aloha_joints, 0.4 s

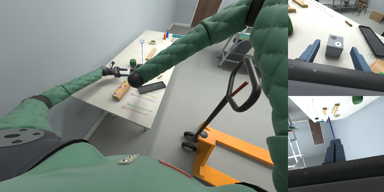R joints 109 4 -122 120 -155 92 -55, 698 162 270, 95 7 -29, -9 99 -6, 2. L joints 35 56 -47 86 139 -41 95, 856 360 70, 46 -85 -26, -88 -47 0, 76. Torso joints 719. Camera 138 23 671, 61 14 -78, 22 -97 0
[0.616, 0.974, -0.820, 1.495, 2.422, -0.713, 1.659, 0.69, 1.901, 0.077, -2.136, 2.096, -2.711, 1.614, -0.960, 0.01, 0.719]

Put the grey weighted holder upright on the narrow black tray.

[0.620, 0.962, -0.825, 1.489, 2.414, -0.710, 1.660, 0.69, 1.901, 0.077, -2.136, 2.095, -2.711, 1.612, -0.961, 0.00, 0.719]
